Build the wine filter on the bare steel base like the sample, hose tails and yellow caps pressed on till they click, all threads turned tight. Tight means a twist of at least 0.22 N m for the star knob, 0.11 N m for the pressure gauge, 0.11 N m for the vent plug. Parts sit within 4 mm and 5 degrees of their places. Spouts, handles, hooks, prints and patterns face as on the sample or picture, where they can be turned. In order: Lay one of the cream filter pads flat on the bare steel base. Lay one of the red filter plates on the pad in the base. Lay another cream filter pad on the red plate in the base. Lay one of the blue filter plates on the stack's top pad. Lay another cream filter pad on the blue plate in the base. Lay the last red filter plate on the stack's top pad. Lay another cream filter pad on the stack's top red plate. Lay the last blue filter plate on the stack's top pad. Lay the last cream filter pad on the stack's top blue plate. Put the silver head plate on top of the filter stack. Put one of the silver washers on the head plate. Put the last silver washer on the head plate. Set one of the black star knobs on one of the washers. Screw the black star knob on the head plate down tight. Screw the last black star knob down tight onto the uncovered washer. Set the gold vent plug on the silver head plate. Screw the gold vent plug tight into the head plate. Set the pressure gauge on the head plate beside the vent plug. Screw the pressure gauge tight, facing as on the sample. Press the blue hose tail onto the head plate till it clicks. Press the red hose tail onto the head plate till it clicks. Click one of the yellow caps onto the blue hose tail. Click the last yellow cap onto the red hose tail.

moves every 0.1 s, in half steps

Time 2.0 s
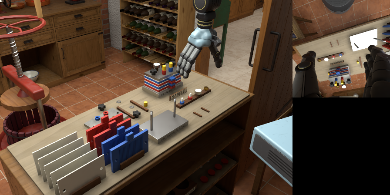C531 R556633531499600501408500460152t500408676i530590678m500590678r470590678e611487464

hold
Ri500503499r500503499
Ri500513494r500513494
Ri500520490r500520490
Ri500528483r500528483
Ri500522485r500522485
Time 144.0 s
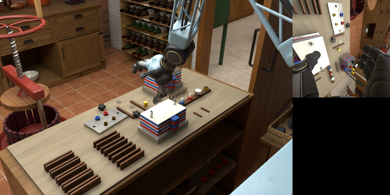C531 R496643514464576555460434564129t500422677i530573678m500574678r470573679e539492418

R394512525479508487500t500522502i500489501m500489502r500490501
R398514528481504485500t500501499i500500499m500500499r500500499
R398512528481500487500i500503499m500503499r500503499
R398514528479494487500
R402516530479490487500i500503500
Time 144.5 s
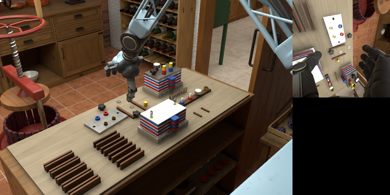C531 R468646522476589539452455575124t500425676i530573678m500573678r470573678e541503432

R410526528479486487500m500501500
R418540525479482487500e480600567
R433556520479480485500e453606545
R449570515479480485500e438608528
R463582510481482485500e438612522
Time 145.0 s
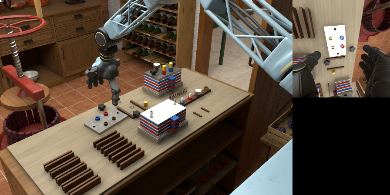C531 R451659527485597518436477573126t500425676i530573678m500574678r470573678e533530448

R480590507485484485500e454614525
R492592503487486485500e459612519
R496588502487490487500e463608510
R496574500489492489500
R498556500493496492500
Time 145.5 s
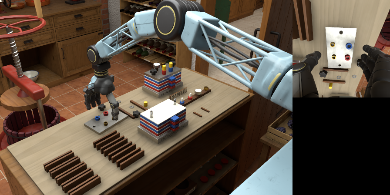C531 R447684527497600501425497567126t500425676i530573678m500574678r470573678e522561452

R502532502496500494500
R502514500
hold
hold
hold
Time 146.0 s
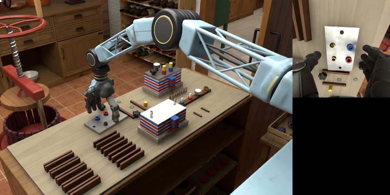C531 R448687528499600500426499567126t500425676i530573678m500574678r470573678e520568452

hold
R500512502
R500524502
R500532500
R500530500
